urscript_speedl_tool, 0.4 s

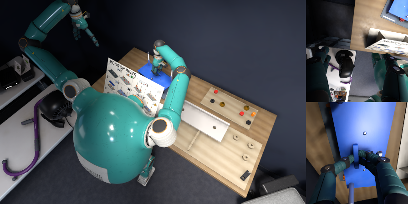R 5 961 863, -6 100 -4, -70 -7 -71, 6, tips 0 -14 144, 12 9 146, -12 9 146. L -406 660 854, 0 100 -1, 88 -1 -48, 126, tips 0 75 145, 12 -74 147, -12 -74 147. Base. Camera 1876, -2 84 54, 100 3 0

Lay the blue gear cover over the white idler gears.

speedl(in_tool([0.000, 0.000, 0.016, 0.00, 0.00, 0.00]), a=5) # right
rq_move(255) # right
set_thumb([0.000, 0.000, 0.000]) # right
set_index([0.000, 0.000, 0.000]) # right
set_middle([0.000, 0.000, 0.000]) # right
speedl(in_tool([0.000, 0.000, 0.000, 0.00, 0.00, 0.00]), a=5) # left
rq_move(0) # left
set_thumb([0.000, 0.000, 0.000]) # left
set_index([0.000, 0.000, 0.000]) # left
set_middle([0.000, 0.000, 0.000]) # left
set_base([0.000, 0.000, 0.000])
